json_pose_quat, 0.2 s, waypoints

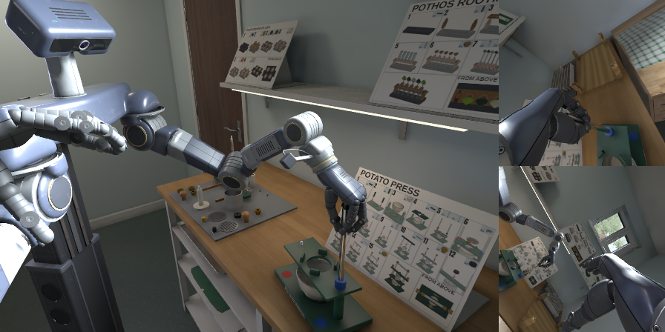R 320 -360 539, 67 23 -71, 36 73 58, 96, tips 15 -12 123, 21 106 124, 4 106 125, -13 107 122, -28 104 102. L 642 -11 284, -1 1 -100, -86 50 1, 0, tips 18 -40 124, 23 -51 125, 6 -59 125, -10 -42 57, -21 -41 52. Base. Camera 569 -629 675, -19 91 -37, 98 18 -6
{"right": {"position": [0.320, -0.360, 0.539], "rotation": [0.306, 0.284, 0.879, 0.230], "gripper": 0.096, "thumb": [0.015, -0.012, 0.123], "index": [0.021, 0.106, 0.124], "middle": [0.004, 0.106, 0.125], "ring": [-0.013, 0.107, 0.122], "little": [-0.028, 0.104, 0.102]}, "left": {"position": [0.642, -0.011, 0.284], "rotation": [0.001, -0.498, 0.867, 0.008], "gripper": 0.000, "thumb": [0.018, -0.040, 0.124], "index": [0.023, -0.051, 0.125], "middle": [0.006, -0.059, 0.125], "ring": [-0.010, -0.042, 0.057], "little": [-0.021, -0.041, 0.052]}, "base": [0.000, 0.000, 0.000]}

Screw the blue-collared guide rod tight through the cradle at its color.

{"right": {"position": [0.321, -0.360, 0.539]}, "left": {"position": [0.643, -0.012, 0.284], "rotation": [0.002, -0.303, 0.953, 0.004], "thumb": [0.017, -0.049, 0.121], "index": [0.022, -0.046, 0.124], "middle": [0.006, -0.054, 0.123], "ring": [-0.010, -0.042, 0.056], "little": [-0.021, -0.041, 0.051]}}
